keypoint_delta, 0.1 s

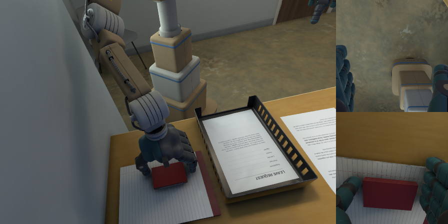R -84 564 285, 1 100 -1, 96 -1 27, 121, tips 0 -75 180, 43 72 183, 14 72 183, -14 72 183, -43 72 183. L 614 375 866, 0 100 0, -58 0 -81, 156, tips 0 97 180, 43 -93 183, 14 -93 183, -14 -93 183, -43 -93 183. Camera 598, -11 73 67, 99 14 0

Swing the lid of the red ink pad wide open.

R501501499504500501495500501t500502500i500497500m500497500r500497500l500497500 L500500500500500500500500500
